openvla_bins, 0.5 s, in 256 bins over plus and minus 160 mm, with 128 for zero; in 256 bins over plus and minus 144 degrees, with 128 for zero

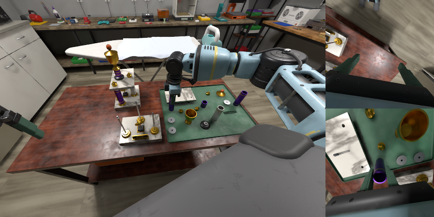R 52 -47 592, 0 64 76, 7 76 -64, 31. L -386 87 272, 0 65 76, -90 33 -28, 110. Base. Head -26 49. Camera 509, 0 -65 -76

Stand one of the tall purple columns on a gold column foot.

108 90 61 128 128 128 58 128 128 128 128 128 128 255 128 128 128 128 128
